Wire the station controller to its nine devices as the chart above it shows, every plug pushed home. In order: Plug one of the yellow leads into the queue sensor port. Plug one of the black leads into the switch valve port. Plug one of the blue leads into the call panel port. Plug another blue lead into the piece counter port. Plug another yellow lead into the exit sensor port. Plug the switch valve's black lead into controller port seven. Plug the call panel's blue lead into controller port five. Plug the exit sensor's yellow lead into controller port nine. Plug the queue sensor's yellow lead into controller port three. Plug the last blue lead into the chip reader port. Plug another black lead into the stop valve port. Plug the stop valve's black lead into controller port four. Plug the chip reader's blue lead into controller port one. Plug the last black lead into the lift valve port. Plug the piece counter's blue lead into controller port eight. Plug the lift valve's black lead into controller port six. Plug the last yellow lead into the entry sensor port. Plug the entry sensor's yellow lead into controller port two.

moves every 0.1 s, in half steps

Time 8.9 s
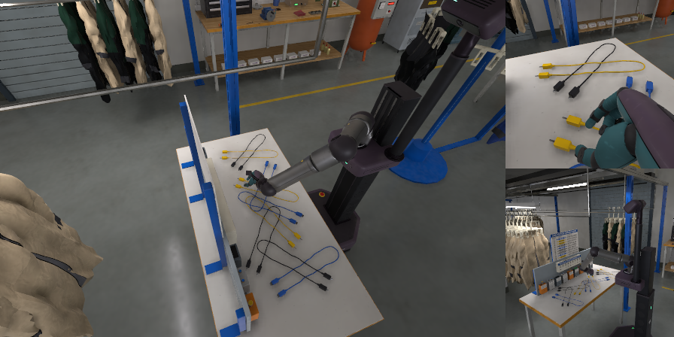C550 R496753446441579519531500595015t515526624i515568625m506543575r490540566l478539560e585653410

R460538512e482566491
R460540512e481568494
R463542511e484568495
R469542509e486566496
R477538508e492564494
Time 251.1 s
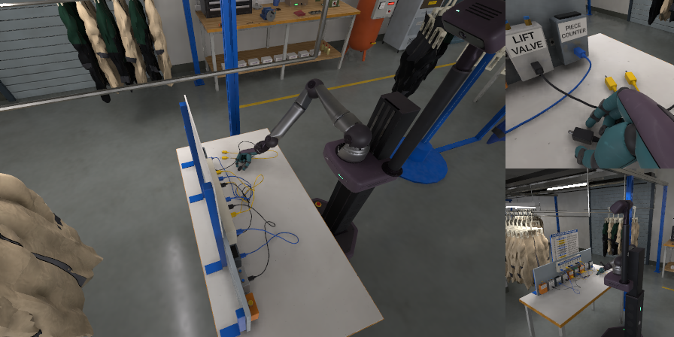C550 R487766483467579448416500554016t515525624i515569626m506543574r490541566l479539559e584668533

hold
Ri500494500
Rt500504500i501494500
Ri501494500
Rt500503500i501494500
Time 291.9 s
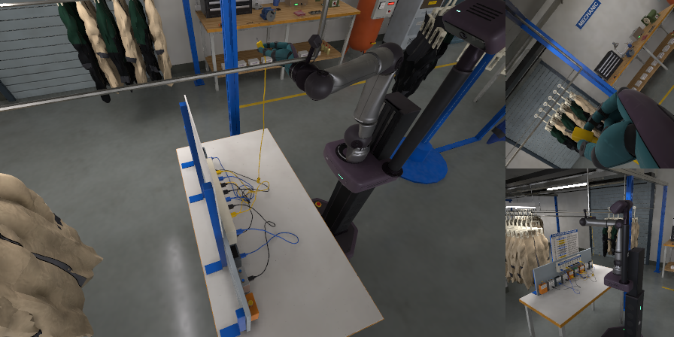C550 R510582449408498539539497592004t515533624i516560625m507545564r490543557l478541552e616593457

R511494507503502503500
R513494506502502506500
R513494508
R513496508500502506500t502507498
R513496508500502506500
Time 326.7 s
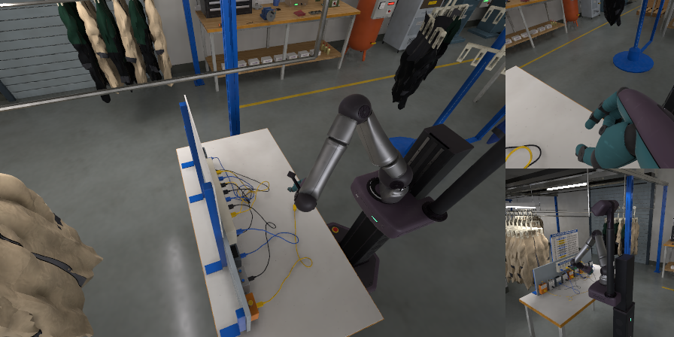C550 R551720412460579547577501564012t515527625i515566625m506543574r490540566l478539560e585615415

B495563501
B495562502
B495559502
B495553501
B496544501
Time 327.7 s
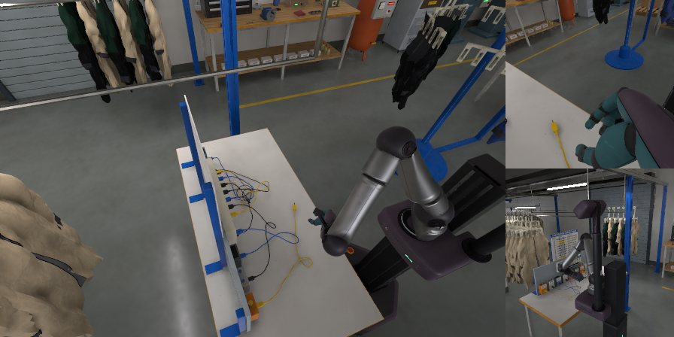C550 R566721376460579547576500564012t515527625i515566625m506543574r490540566l478539560e603615376

hold
hold
hold
hold
hold
R493520522500506500500
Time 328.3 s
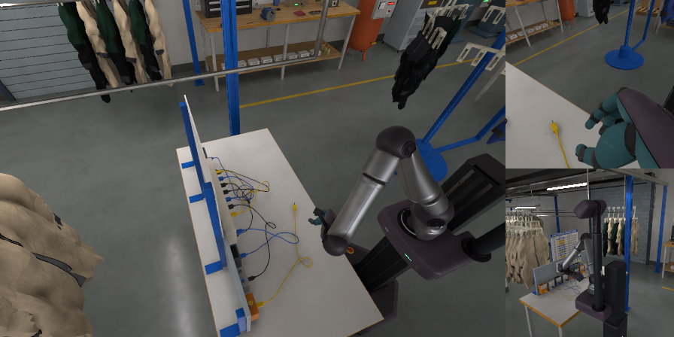C550 R567720376460579547576500565012t515527625i515566625m506543574r490540566l478539560e603615376

R482544540500514500500
R471570563500534500500
R465586576500556500500
R461594583500572500500
R461596583500578500500
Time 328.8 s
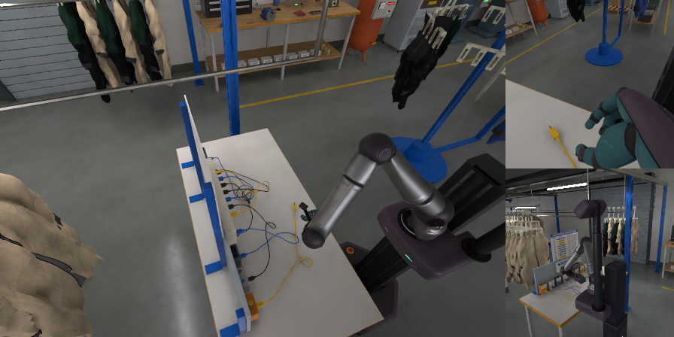C550 R562733387473579555590500543012t515527625i515566625m506543574r490540566l478539560e593627381

R467592581500576500500
R475586574500568500500
R484574563500554500500
R490560550500538500500
R495540534500522500500
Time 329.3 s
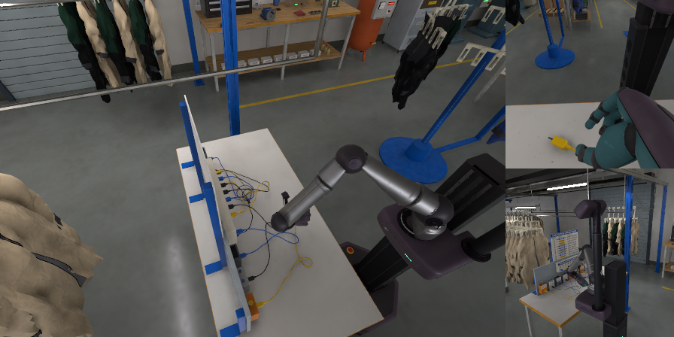C550 R557750401500579562600500501012t515527625i515566625m506543574r490540566l478539560e584646389

hold
hold
hold
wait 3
R501498497
hold
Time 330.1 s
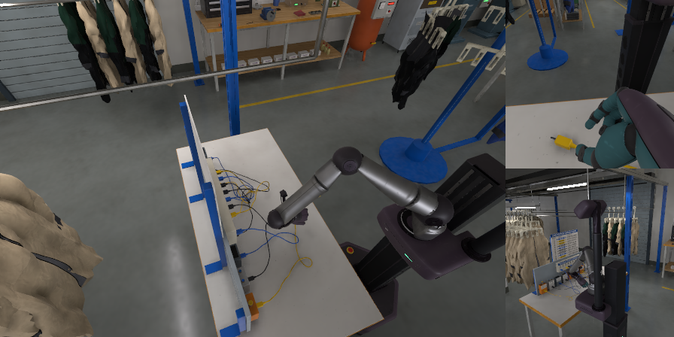C550 R557752403503579562600500496012t515527625i515566625m506543574r490540566l478539560e583649390

hold
R503510508t501497500i500503500
R505520520
R505532532t500498500i500502500
R505536539
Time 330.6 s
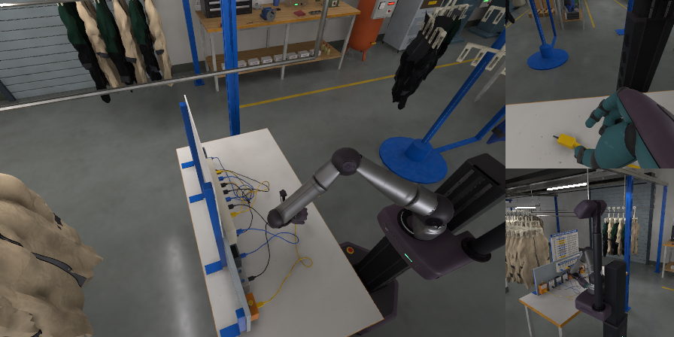C550 R557756406503579561600500496016t515525625i515569625m506544574r490540566l478539560e583651391

R503540539
R504542537
R504540530
R504538524
R503528516
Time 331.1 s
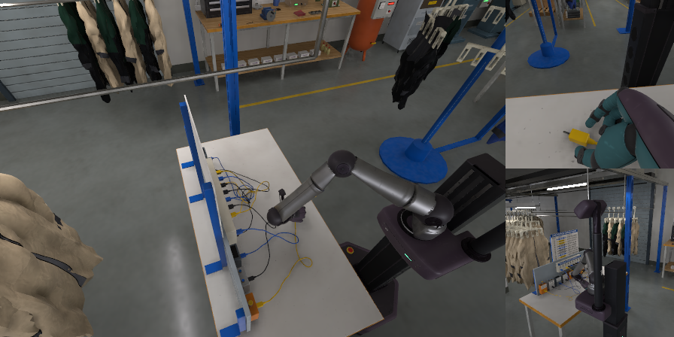C550 R557764413503579561600499496016t515525625i515569625m506544574r490540566l478539560e582657394

R501522510
R501512504
hold
hold
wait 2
Rt500507500i500495500
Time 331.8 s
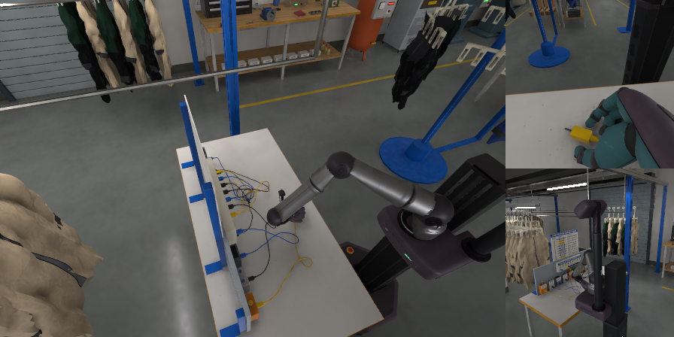C550 R557766413503579562600500496016t515525625i515569625m506544574r490540566l478539560e581659394

hold
Rt500507500i500495500
Rt499506500i500495500
Rt499506500i500495500
Rt499506499i501494500
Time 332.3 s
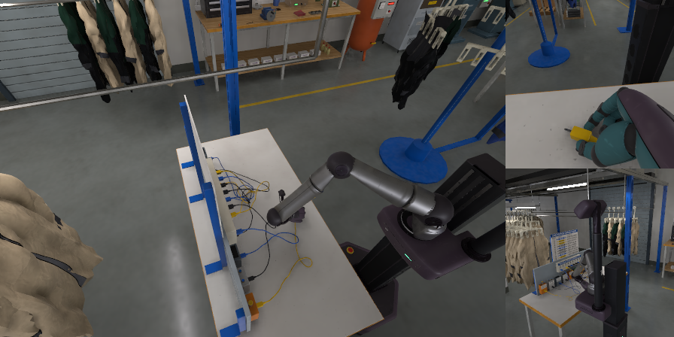C550 R557766413503579562600500496005t516533625i515562626m506544574r490540566l478539560e581659394

Rt499504498i500497499
Rt499509497i501491497m500500498r500500499l501500498
Rt500510497i501490497m500500497r500500497l501500497
Rt500508498i501493498m500500497
Rm500500497r500500497l501500497
Rm500500497r500500497
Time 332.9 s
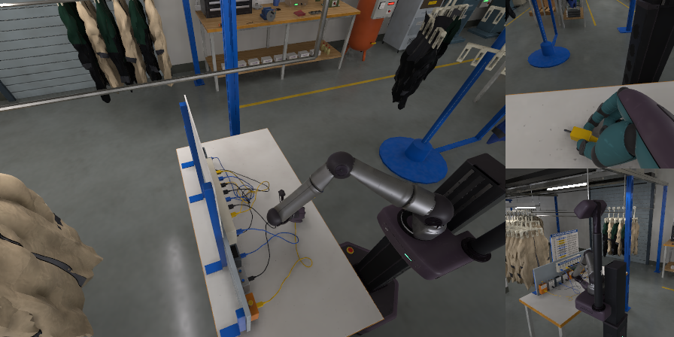C550 R557766413503579562600500496003t516534625i515561626m506544571r490540563l479539557e581659394

Rm500500497l500500498
Rm500500497r500500497l500500498
R503494501
R511472509500496500500m500500497r500501498l500501498
R520442514500490500500
R521404512501468502500e541398507
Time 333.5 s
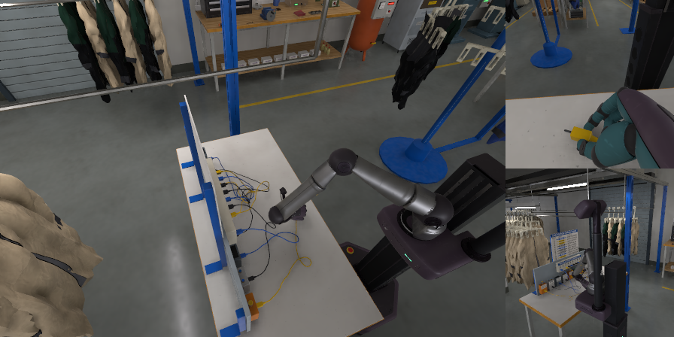C550 R558763415502579562600500498003t515534625i515561626m506544566r490541558l479540553e583656395

R514376504501446502500t501508498m500500499r500501499l500501499
R495366485500426500500
R476370468502412499500t501509497i501492497r499501499
R453384451502406499500t501508498i501493498
R437398441502402499500
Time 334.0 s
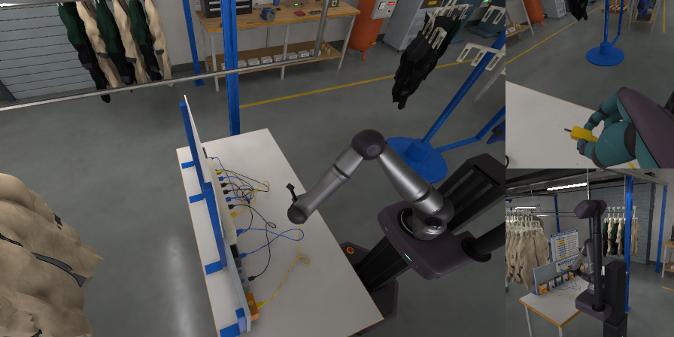C550 R555739411473579555590500544003t516535625i515561625m506544565r490542557l478541552e594631390

R424412433502402499500r500501500
R414422428503400501500
R404430423501400502500e546446480
R396438420501402502500i502491497e543456489
R387446418501404502500t501509497i502489497m500501499r500500499e534470499
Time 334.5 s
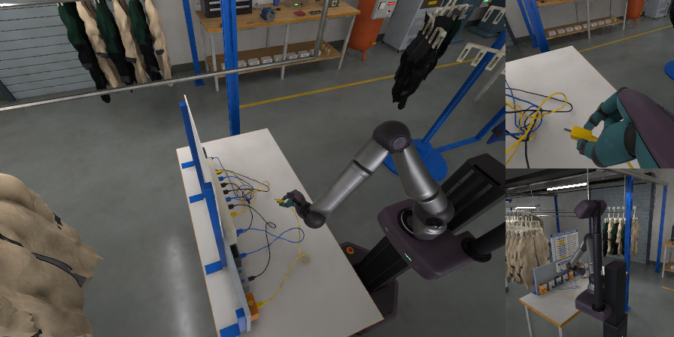C550 R534723395442578522536500593003t516535625i516561626m506544565r490542557l478541552e603617384

R381454418501404502500t501511496i502488496m500501498
R375464420501408502500t501513496i501487496r500501499l500501499
R373472421501412502500t502515495i502486495
R378482430501422502500t502516494i503484494
R386492440499434503500
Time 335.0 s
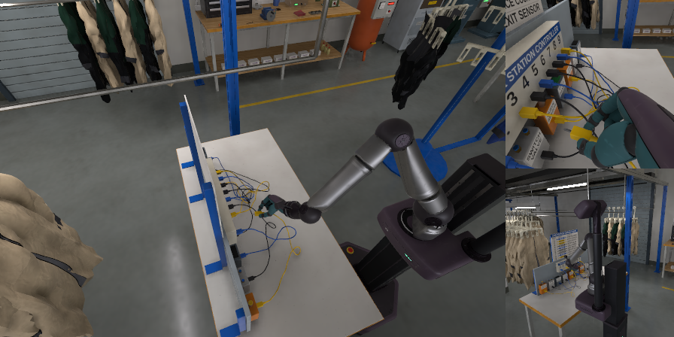C550 R509717378439578486478500597003t516535624i516560625m506545563r490543556l478542551e605616385

R403498453499452503500t501516495
R423504467498470501500
R451504481
R474504492
R490500497t502511496i501489496r500500499
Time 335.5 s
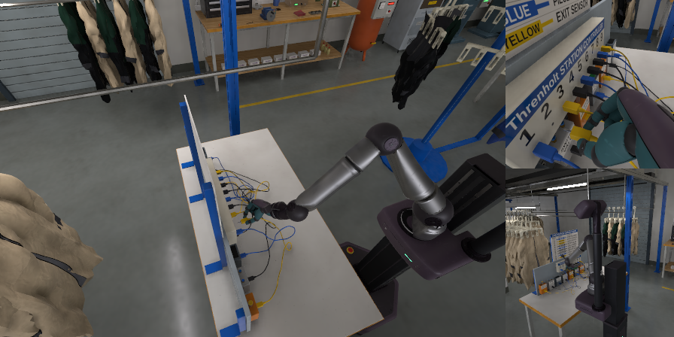C550 R497717372443578476461500592003t516535625i516560625m506545563r490543556l478542551e601621387

Rt501507498i500493498
R500498500501500502500r500499500
Rm500500501l501499501
Rr500500501
hold
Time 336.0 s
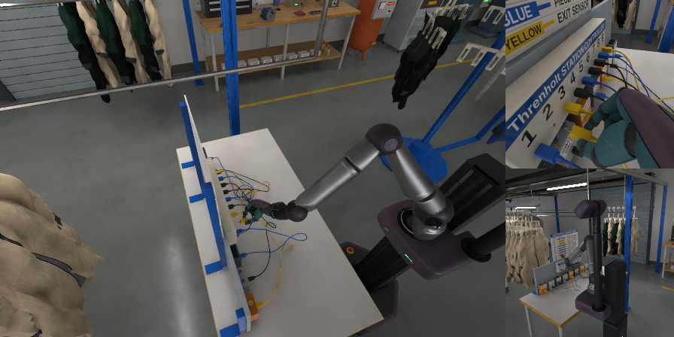C550 R497717372442578476461500592004t516534625i515561625m507545564r490542556l478541552e600621386

hold
hold
hold
hold
hold
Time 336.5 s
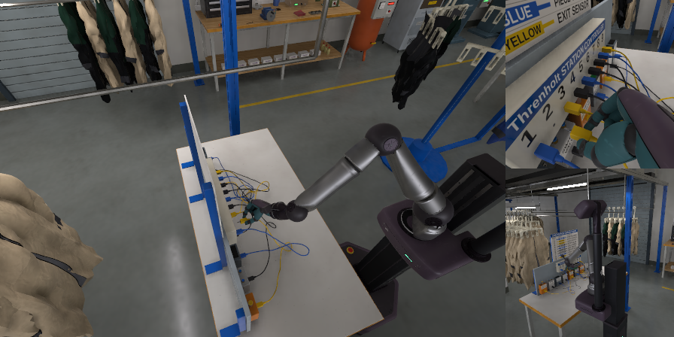C550 R497717372442578476461500592004t516534625i515561625m507545564r490543557l479541552e600621386

hold
hold
hold
hold
hold
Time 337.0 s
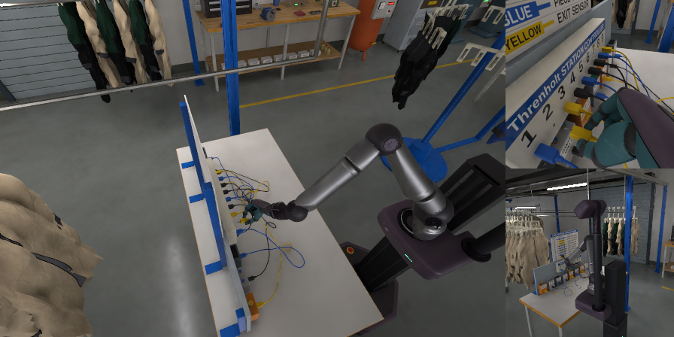C550 R497717372442578476461500592004t516534625i515561625m507545564r490543557l479541552e600621386

hold
R497498499501500496500
R490498497503500490500
R484498495504500486500
R482498496506502485500
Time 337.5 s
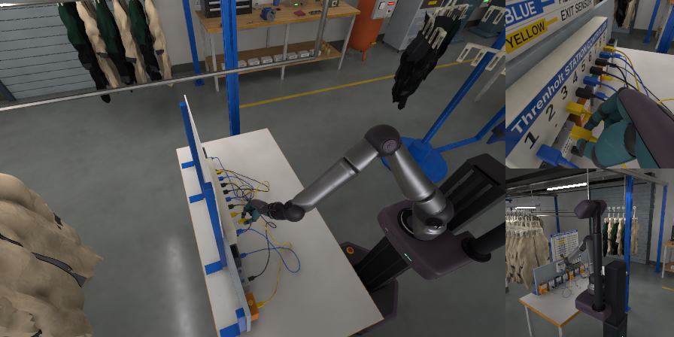C550 R495718371446581477461500592004t516534625i515561625m507545564r490543557l479541552e599622386

R483498493
R485498493
R487498494
R490498495
R490498497
